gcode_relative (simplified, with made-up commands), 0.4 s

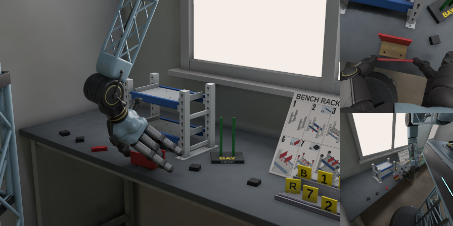R 270 -411 46, 50 -24 -83, -43 -90 1, 93, tips 0 -62 176, 30 123 158, 0 55 178, -30 123 159. Camera -1200 -755 604, 95 17 -27, 17 -99 -1

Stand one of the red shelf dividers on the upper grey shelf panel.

G91 G1 X0.0 Y-0.2 Z6.0 A0.0 B0.0 C0.0 S75.0
M100 (thumb) 0.0 8.0 0.0
M100 (index) 0.0 -7.0 5.8
M100 (middle) 0.0 -12.3 -1.0
M100 (ring) 0.0 -7.0 5.9
